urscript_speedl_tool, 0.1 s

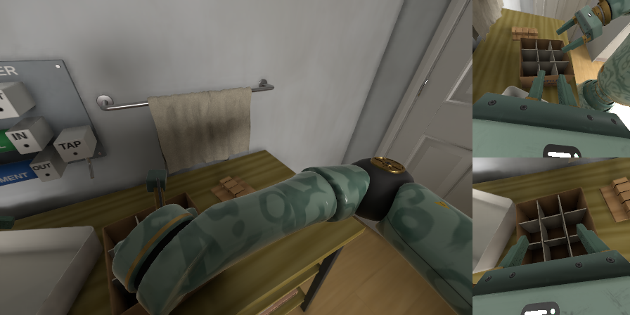R -150 313 215, -42 69 59, 81 0 59, 93. L -371 245 169, 81 50 30, 34 1 -94, 25. Base. Head 1 33. Camera 500, 0 54 84, 100 0 0

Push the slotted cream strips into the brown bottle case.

halt
